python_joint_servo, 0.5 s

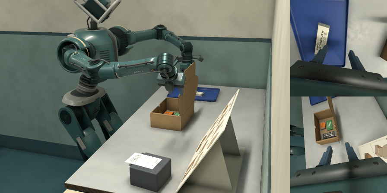R joints 86 34 -68 45 113 -96 -79, 601 -227 235, -5 64 -77, 100 8 0, 41. L joints 98 67 -107 106 87 -74 35, 455 337 107, 11 -1 -99, -7 -100 1, 64. Torso joints 377. Base. Camera 1124 -1504 699, -44 83 -33, 89 46 -3
right.servo_j([1.499, 0.594, -1.187, 0.792, 1.980, -1.675, -1.384])
right.gripper.move(0.041)
left.servo_j([1.714, 1.171, -1.870, 1.846, 1.520, -1.299, 0.605])
left.gripper.move(0.064)
torso.move(0.377)
base.move(0.000, 0.000, 0.000)

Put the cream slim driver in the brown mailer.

right.servo_j([1.499, 0.596, -1.187, 0.795, 1.980, -1.674, -1.383])
left.servo_j([1.625, 1.282, -1.876, 1.728, 1.510, -1.213, 0.345])
